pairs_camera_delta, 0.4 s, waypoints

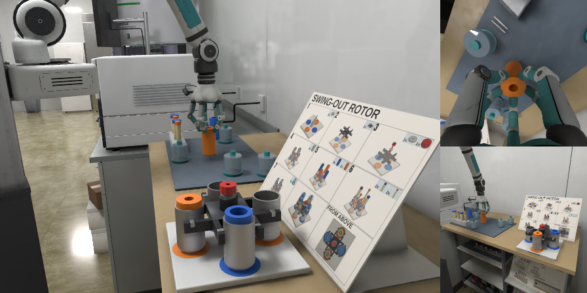R -40 -65 1189, 3 96 27, 100 -2 -5, 40, tips 0 -28 146, 26 -8 146, 17 23 146, -17 23 146, -27 -9 146. Base. Camera 376, -3 -96 -27

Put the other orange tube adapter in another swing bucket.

position x=+13 y=-33 z=-76 rotation rx=-0.1 ry=+0.0 rz=+0.1 grip=-15 thumb thumb_x=+0 thumb_y=+14 thumb_z=-6 index index_x=-21 index_y=+7 index_z=-11 middle middle_x=-14 middle_y=-18 middle_z=-10 ring ring_x=+14 ring_y=-17 ring_z=-10 little little_x=+21 little_y=+7 little_z=-10
